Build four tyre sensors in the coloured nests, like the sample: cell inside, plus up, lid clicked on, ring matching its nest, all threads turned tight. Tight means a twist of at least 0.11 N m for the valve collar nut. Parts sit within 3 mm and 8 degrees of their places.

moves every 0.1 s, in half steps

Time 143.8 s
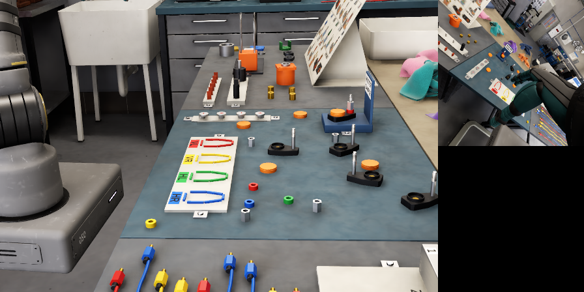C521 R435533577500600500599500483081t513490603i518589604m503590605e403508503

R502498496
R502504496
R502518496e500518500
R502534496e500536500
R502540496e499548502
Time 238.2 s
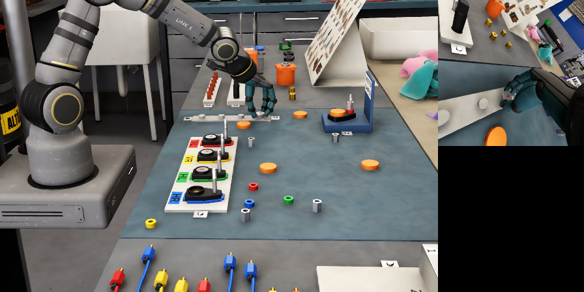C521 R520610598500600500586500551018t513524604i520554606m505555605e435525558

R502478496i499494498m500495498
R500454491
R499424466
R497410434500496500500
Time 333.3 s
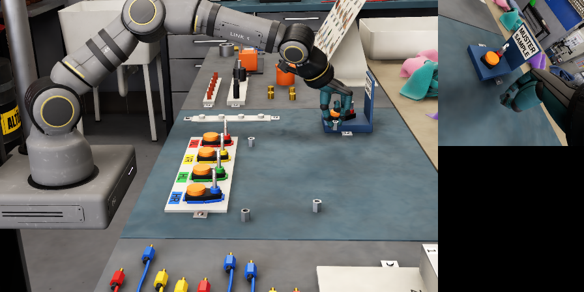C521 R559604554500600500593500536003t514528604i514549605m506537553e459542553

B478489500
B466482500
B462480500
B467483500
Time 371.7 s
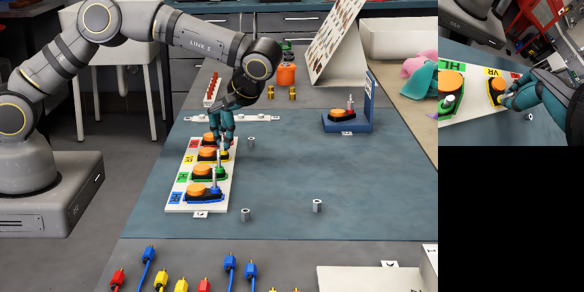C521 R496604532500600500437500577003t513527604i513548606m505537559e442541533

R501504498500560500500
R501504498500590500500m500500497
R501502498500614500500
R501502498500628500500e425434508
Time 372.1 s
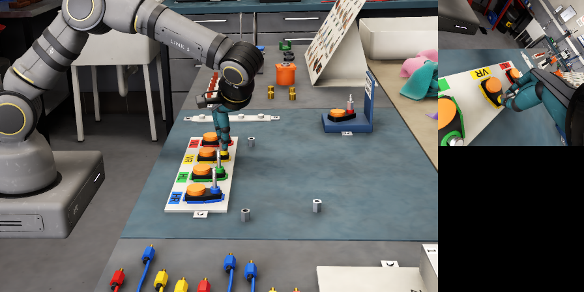C521 R496605532500600500484500599003t512527604i513548606m505537556e436534533

R501502498500636500500m500500498
R501502498500638500500
R499502497501638498500
R499502497501636498500m500501498
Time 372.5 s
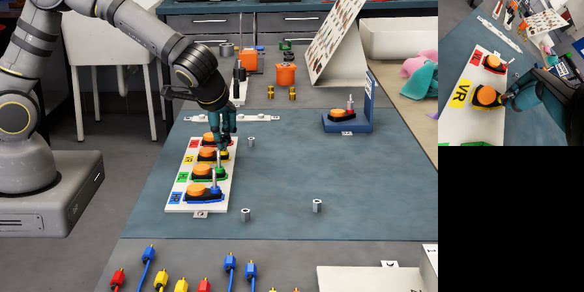C521 R496605532500600500561500579003t512527604i514548606m505537554e420523534

R497502496500630500500
R497502496500618500500
R499502497500602500500
R501502498499582497500
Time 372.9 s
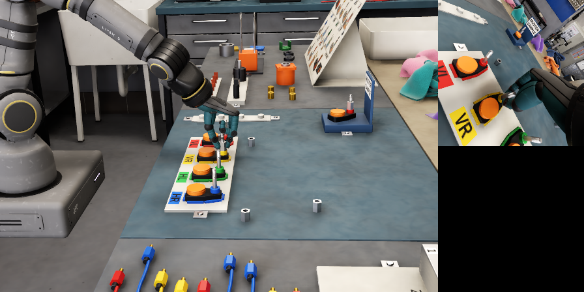C521 R496605531499600500597501522003t511528604i513549606m505538553e406518532

R500502500499566497500
R500502500499554497500
R500502500500552500500
R500502500500558500500e500504542
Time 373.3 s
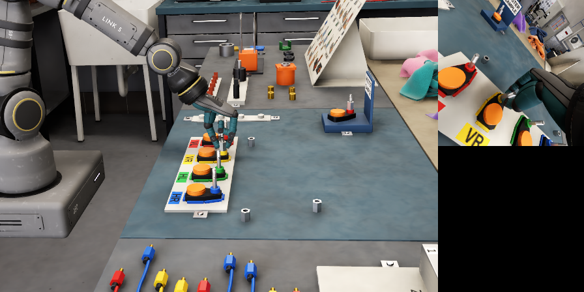C521 R496605531500600501599500488003t511528604i513549606m505538553e403517533

R500504500499574502500
R501502498497596501500t505516495i503482493
R501500498497618501500
R500500500496630500500
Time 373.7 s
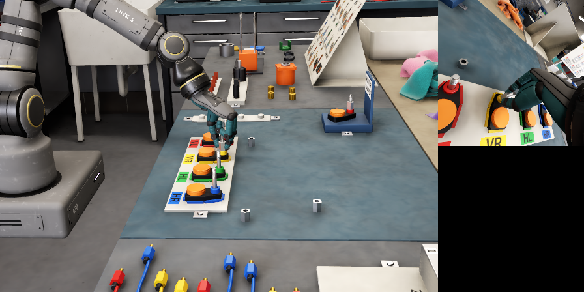C521 R496605531500600501577501436003t512528604i514548606m505538553e404521550

R500500500496636500500
R499502502497636501500
R499502502499638502500
R499502502499636502500
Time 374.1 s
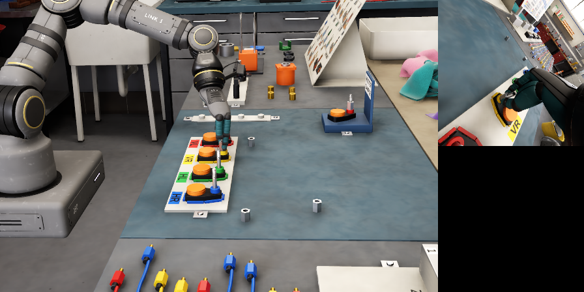C521 R496604531501600501507501400003t512527604i514548606m505538553e414535570

R499504502499636502500
R499504502499634502500
R499504502501622503500
R499502502501602503500
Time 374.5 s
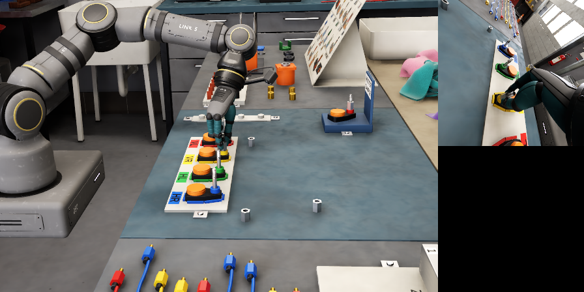C521 R496605531501600500436501423003t512527604i514548606m505538553e432549569

R500502500501572503500
R500502500501540503500
hold
hold
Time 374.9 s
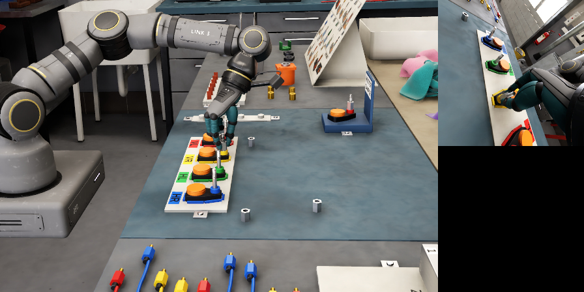C521 R496605531501600499419500441003t513527604i514548606m505538553e438553565

hold
R500500500t504514496i502486495
R500498500t501505498i500495498
R500498500502498501500t500499500i499500500
R501498498502492501500i499501500
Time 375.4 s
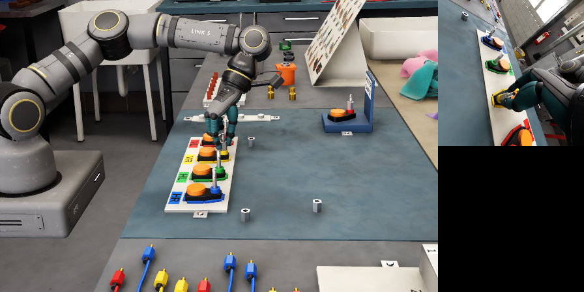C521 R496604532500600500419500441006t513526605i514550606m505538553e439553564

R499498497500476500500t500498500i500501500
R499498497500452500500t500498500i500502500
R500498500500422500500t500495500i500506499m500500501e443472539
R501498498500394500500t500495500i499509499m500498503
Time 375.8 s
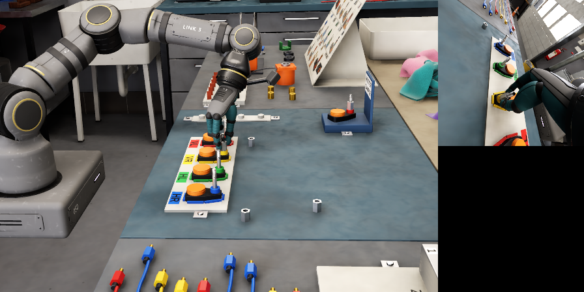C521 R496604531500600501442501419011t513522605i514553606m505538553e434550568

R501498498500376500500t500497500i499506499m500499506
R499498497497368501500m500499506
R499498497497366501500m500500505
R501500498498364499500m500500502
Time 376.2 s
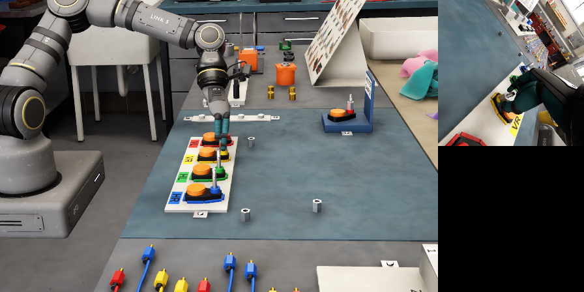C521 R496604531500600500515500401014t512520605i513558605m505537560e417538571

R501500498500364500500m500500502
R500500500500364500500m500500502
R500502500500364500500
R500504500500368500500
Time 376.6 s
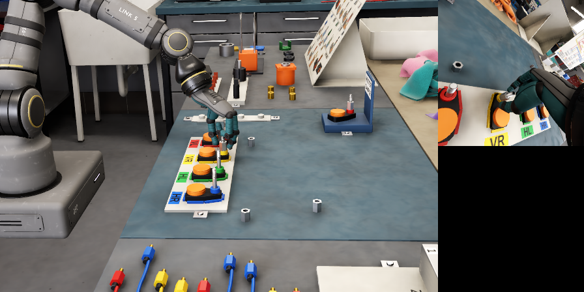C521 R496604531499600500582501442015t512520605i513558605m505536562e405523555

R502502501501386498500m500500501
R503498499501406498500
R503494499501428498500
R502494496501442498500
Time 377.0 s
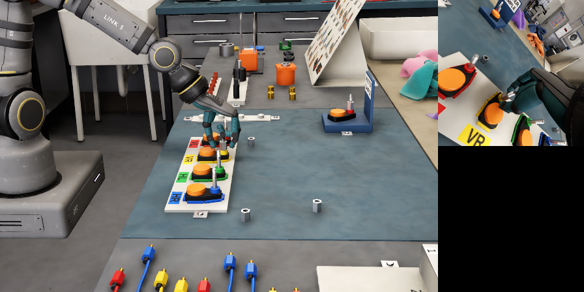C521 R496605531499600500600501493014t512520605i513558605m505536562e403518534

R501496498501446498500
R501498498500442500500
R501500498500426500500
R502498501501408498500
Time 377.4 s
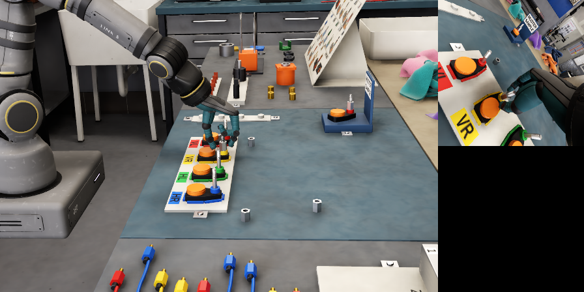C521 R496605531499600499595502530014t512520605i513558605m505536562e405518532

R504498502503388499500
R504498502503374499500
R504500502503366499500
R500500500503364499500
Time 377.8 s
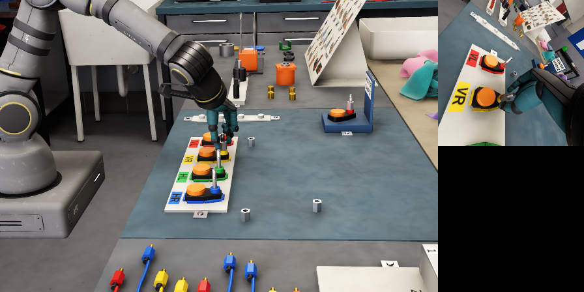C521 R496604532500600499551501586014t512520605i513558605m505536562e418522534

R498500499502364501500e605560500
R498502499502364501500
R498502499501364503500
R498502499499364502500
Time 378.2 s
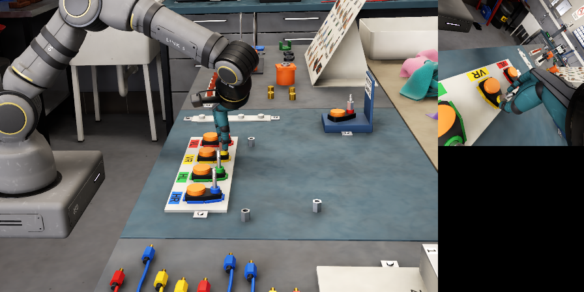C521 R496604532501600500473500596014t512520605i513558605m505536562e435533533

R496500498499368502500
R496500498499374502500e548554497
R498500499501392503500e533540492
R501500498502416501500
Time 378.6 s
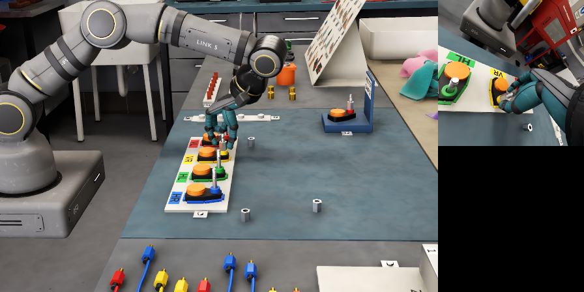C521 R496604532500600500416500554014t512520605i513558605m505536562e444542532

R501498498500450500500e511514492
hold
hold
hold
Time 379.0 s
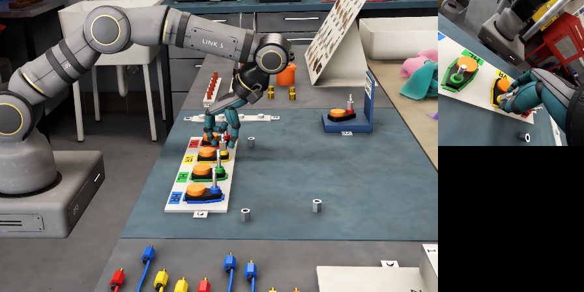C521 R496604532500600500409500541014t512520605i513558605m505536562e445544531

hold
Rt500504500i499499500
Rt500506500i499496500
Ri500496500
Rt500505500i500495500
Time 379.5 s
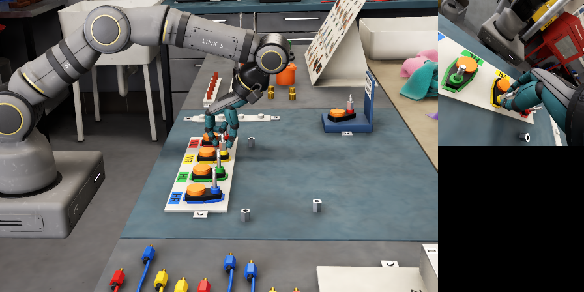C521 R496604532500600500409500541008t513525605i513555605m505536562e445544531

Rt500505500i500495500
Rt500505500i500496500
Rt500500499i501495500
Rt500503499i500499500
Rt501509497i501493498m500500499
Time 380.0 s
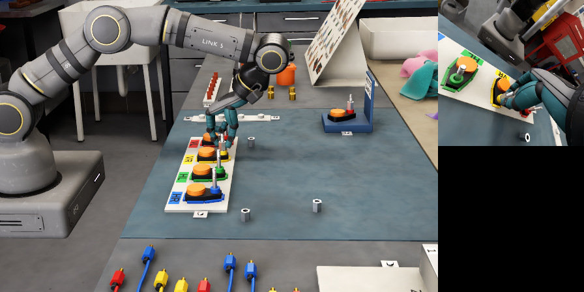C521 R496604532500600500409500541004t512527605i513551606m505536562e445544531

Rt502516495i502488495m500500497
R499500497500502500500t502518494i503485494
R499504497500520500500m500500497
R501506498500544500500m500500497
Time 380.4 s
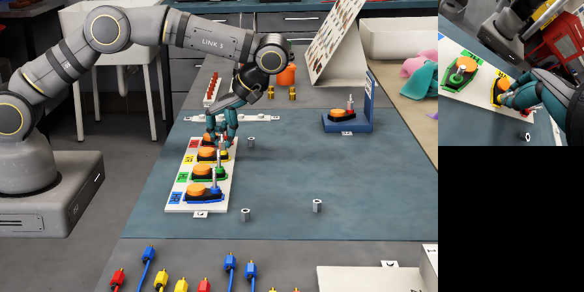C521 R496604532500600500410500543002t513529604i514550605m505537559e445544531

R500504500500574500500
R500504500501600498500m500500497
R501502498501618498500
R501502498502626501500
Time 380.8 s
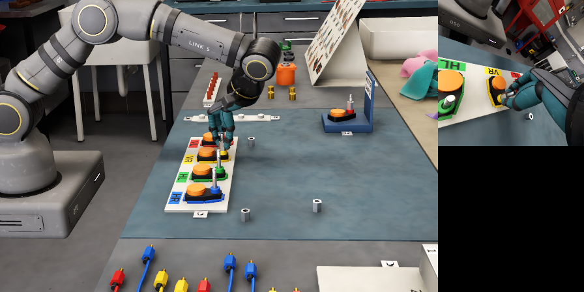C521 R496605532501600499443501582002t511529604i515550605m506537556e440538528

R501502498502630501500t504517494m500500498e433438501
R501502498502632501500
R501502498500632500500
R501502498500632500500t505517494m500501498
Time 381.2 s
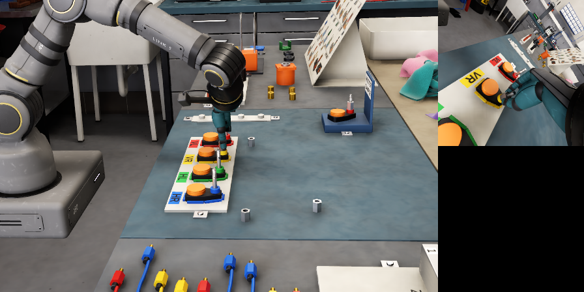C521 R496605532500600499516501599002t511529604i515550605m506537554e427527529

R501502498500632500500
R501502498501630498500
R499504497501626498500
R498504499500618500500
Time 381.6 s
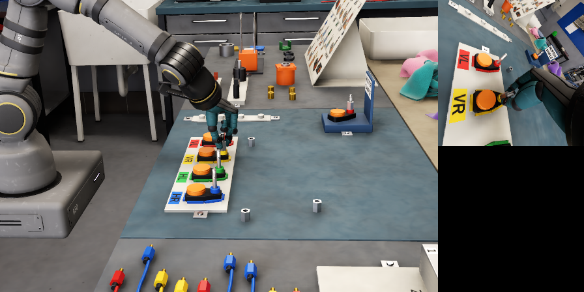C521 R496605531500600499580501560002t512529604i515550605m506538553e411520530

R498502499500602500500
R500502500501582498500
R500502500501564498500
R502502501501554498500
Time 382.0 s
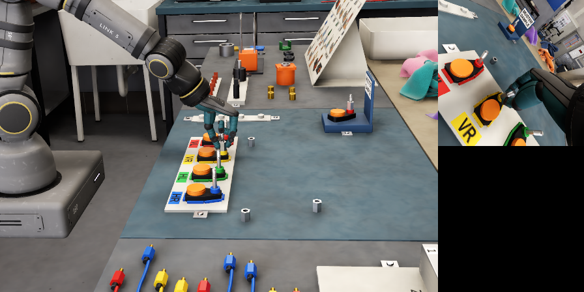C521 R496605531499600500599501511002t512529604i515550605m506538553e404518530

R502502501500548500500
R502502501498546499500t505516494
R502504501498552499500
R503504499498562499500
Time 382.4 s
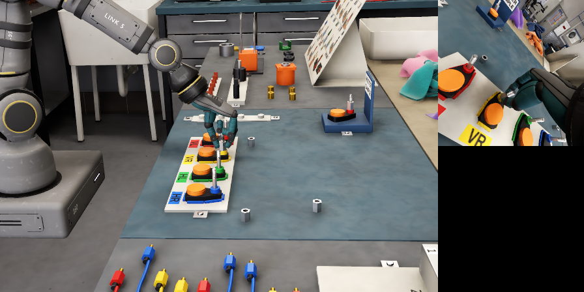C521 R496605531499600500599501483002t513530604i515550605m506538553e403518532

R503502499500582500500
R503502499498596499500
R503502499498592499500e533514556
R503502499496576498500
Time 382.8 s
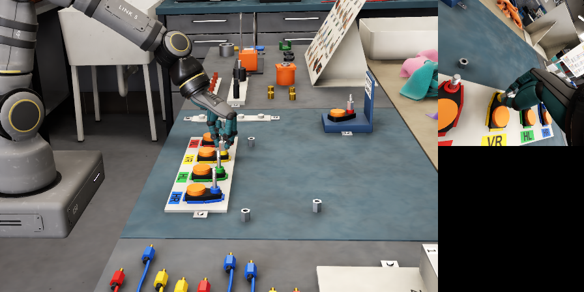C521 R496605531499600501578501438002t513529604i515550605m506538553e406519538

R503502499498548499500
hold
hold
Rt506516494
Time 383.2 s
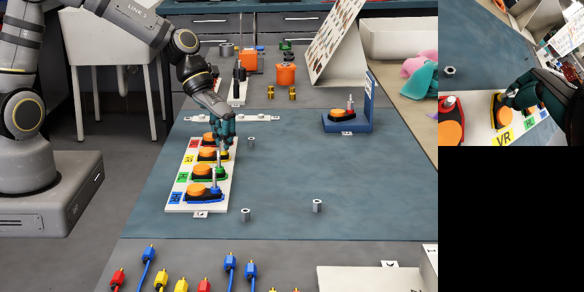C521 R496605531500600500563500423002t513529604i515550605m506538553e409520542

R503502499500502500500
hold
hold
R503502499500508500500t506524489i503478490
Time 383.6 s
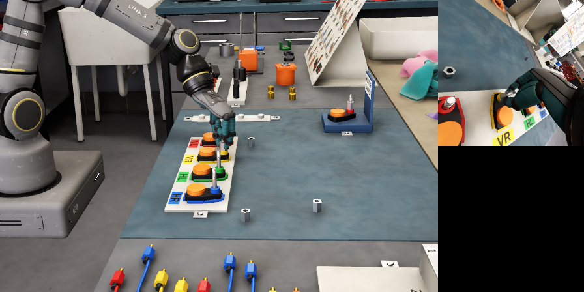C521 R496605531500600500563500422002t514529604i515550605m506538553e409520542

R501502498500514500500t506529486i504474486
R501502498500520500500t506529485i505473486
R503502499500522500500
R503502499500522500500
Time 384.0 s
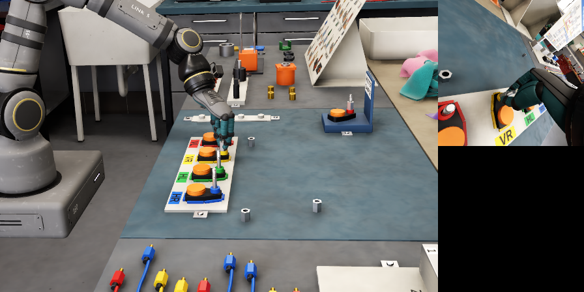C521 R496605531500600500555500417001t516530604i513550605m506538553e410521544

R503502499500522500500
R503502499500522500500
R501502498500522500500t503528486
R501502498500522500500
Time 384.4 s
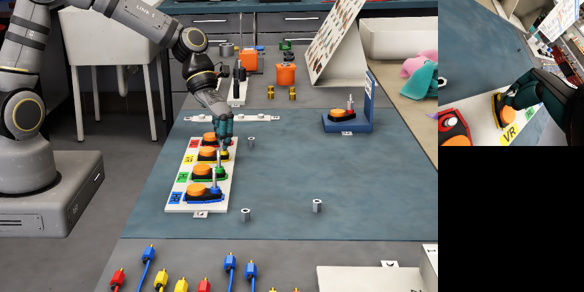C521 R496605531500600500544500410001t516530604i513550605m506538553e412522546

R501502498500522500500
R501502498499522502500
R503502499499522502500
R503502499500522500500
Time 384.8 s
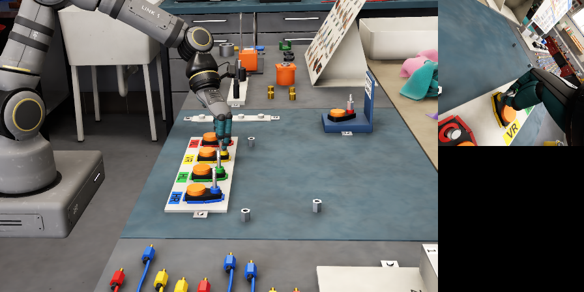C521 R496605531500600500532500405001t515530604i513550605m506538553e414524549

R501502498500522500500
R501502498500524500500
R501502498500524500500
R501502498500522500500
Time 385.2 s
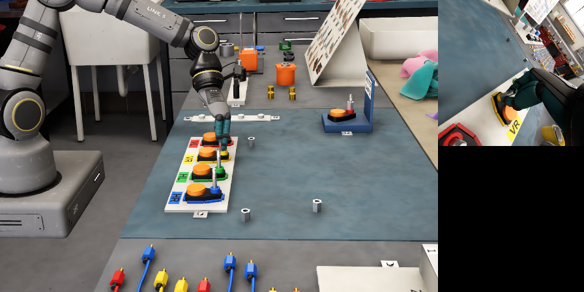C521 R496605531500600500519500402001t514530604i513550605m506538553e417525551

R501502498500522500500
R501502498500522500500
R501502498502522501500
R501502498500522500500
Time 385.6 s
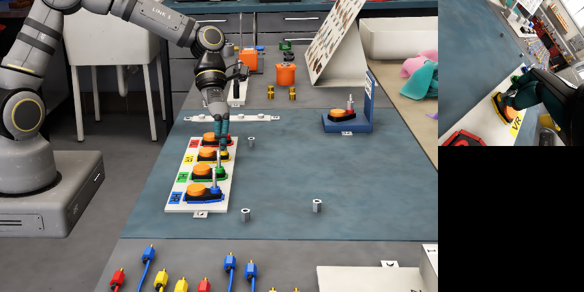C521 R496605531501600500507500400001t514530604i513550605m506538553e419527553

R501502498500522500500
R501502498499524502500
R501502498501524503500
R501502498502522501500
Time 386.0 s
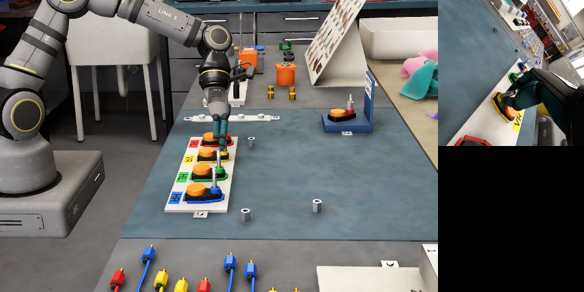C521 R496605531500600500493500400001t513530604i513550605m506538553e422529554

R501502498500522500500
R499502497500518500500
R501502498500516500500
R499502497500512500500
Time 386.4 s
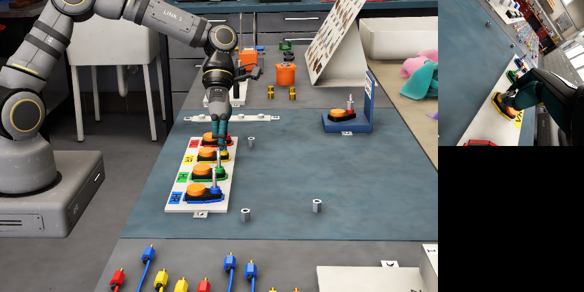C521 R496605531500600500483500402001t512530604i513550605m506538553e424531555

R499502497500512500500
R499502497500512500500
R501502498500512500500
R501502498500512500500
